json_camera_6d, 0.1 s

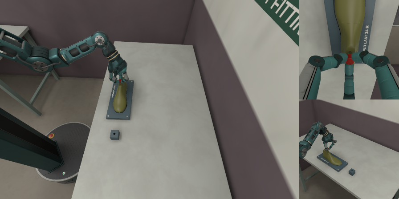R -165 -109 794, -5 52 85, -85 -47 23, 10, tips 0 -12 150, 12 7 151, -12 7 151. Base. Camera 724, 4 -57 -82
{"arm": {"position": [-0.165, -0.109, 0.794], "rotation": [-0.519, 0.715, -0.469, -0.853, -0.467, 0.233], "gripper": 0.010, "thumb": [0.000, -0.012, 0.150], "index": [0.012, 0.007, 0.151], "middle": [-0.012, 0.007, 0.151]}, "base": [0.000, 0.000, 0.000]}

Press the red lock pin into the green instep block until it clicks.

{"arm": {"position": [-0.166, -0.102, 0.804], "rotation": [-0.520, 0.712, -0.473, -0.852, -0.470, 0.230], "gripper": 0.034, "thumb": [0.000, 0.018, 0.129], "index": [-0.025, -0.014, 0.116], "middle": [0.026, -0.015, 0.113]}, "base": [0.000, 0.000, 0.000]}
